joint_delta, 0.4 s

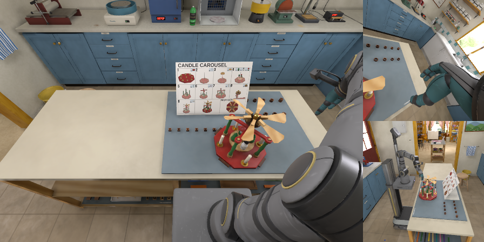R joints 18 -7 -24 101 -15 51 22, 353 -301 361, 0 2 -100, 52 -86 -2, 49, tips 13 9 105, 20 71 105, 5 70 105. Torso joints 576. Base. Head 0 52. Camera 15 158 721, 62 0 -78, 0 -100 0

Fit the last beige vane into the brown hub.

done
